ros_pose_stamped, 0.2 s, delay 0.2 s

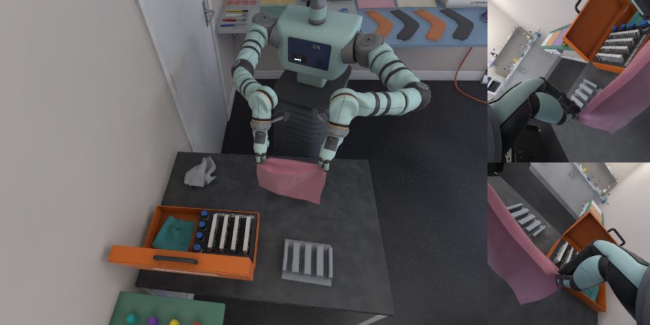R 659 53 244, 0 0 -100, 96 28 0, 0, tips 12 29 105, 17 40 105, 4 39 105. L 617 245 272, 0 0 -100, -99 -12 0, 0, tips 11 -36 104, 19 -40 105, 2 -41 105. Base. Camera 1157 325 1010, -49 -34 -80, -48 87 -8
right_pose: {position: {x: 0.6585, y: 0.0533, z: 0.2443}, orientation: {x: 0.601, y: 0.799, z: 0.000, w: 0.002}}
right_gripper: {position: 0.0000}
right_thumb: {thumb_x: 0.0123, thumb_y: 0.0288, thumb_z: 0.1050}
right_index: {index_x: 0.0175, index_y: 0.0402, index_z: 0.1049}
right_middle: {middle_x: 0.0045, middle_y: 0.0391, middle_z: 0.1048}
left_pose: {position: {x: 0.6166, y: 0.2455, z: 0.2717}, orientation: {x: -0.749, y: 0.663, z: 0.000, w: 0.003}}
left_gripper: {position: 0.0000}
left_thumb: {thumb_x: 0.0110, thumb_y: -0.0360, thumb_z: 0.1042}
left_index: {index_x: 0.0190, index_y: -0.0401, index_z: 0.1049}
left_middle: {middle_x: 0.0017, middle_y: -0.0405, middle_z: 0.1051}
base: {forward: 0.0000, left: 0.0000, turn_left: 0.000}

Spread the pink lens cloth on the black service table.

right_pose: {position: {x: 0.6606, y: 0.0580, z: 0.2425}, orientation: {x: 0.601, y: 0.799, z: -0.002, w: 0.002}}
right_gripper: {position: 0.0001}
right_thumb: {thumb_x: 0.0152, thumb_y: 0.0516, thumb_z: 0.0958}
right_index: {index_x: 0.0156, index_y: 0.0262, index_z: 0.0982}
right_middle: {middle_x: 0.0046, middle_y: 0.0335, middle_z: 0.1010}
left_pose: {position: {x: 0.6192, y: 0.2504, z: 0.2691}, orientation: {x: -0.749, y: 0.663, z: 0.000, w: 0.001}}
left_thumb: {thumb_x: 0.0153, thumb_y: -0.0567, thumb_z: 0.0950}
left_index: {index_x: 0.0156, index_y: -0.0256, index_z: 0.0973}
left_middle: {middle_x: 0.0036, middle_y: -0.0342, middle_z: 0.1017}
base: {forward: 0.0278, left: 0.0740, turn_left: 0.080}
